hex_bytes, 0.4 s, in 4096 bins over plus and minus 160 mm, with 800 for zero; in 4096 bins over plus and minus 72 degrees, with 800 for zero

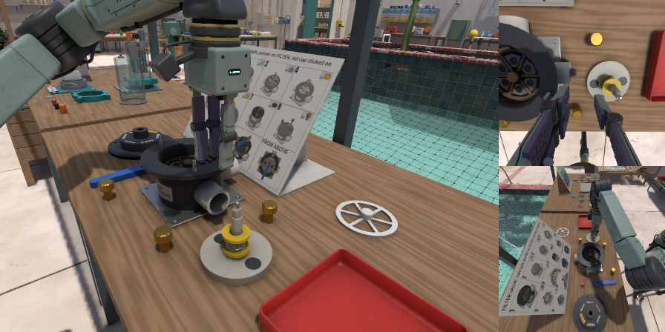R -42 180 404, 0 100 -1, 62 0 -78, 34. Camera 331, 1 45 89, 100 -3 0

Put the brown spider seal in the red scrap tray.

8993EE85080480180EB77
